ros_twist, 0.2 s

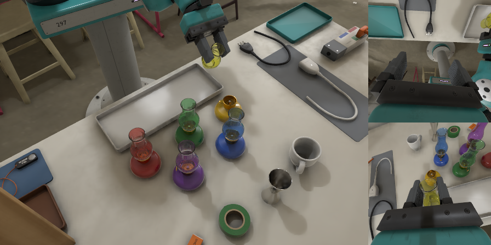R 612 132 142, 84 -1 -54, -1 -100 0, 32. L 492 309 237, 0 0 -100, 0 -100 0, 94. Camera 1047 -163 599, -53 24 -82, 46 89 -3

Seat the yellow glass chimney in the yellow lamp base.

right_twist: {linear: {x: 0.093, y: -0.006, z: -0.003}, angular: {x: 0.04, y: -0.25, z: 0.00}}
right_gripper: {position: 0.000}
left_twist: {linear: {x: 0.000, y: 0.000, z: 0.000}, angular: {x: 0.00, y: 0.00, z: 0.00}}
left_gripper: {position: 0.094}
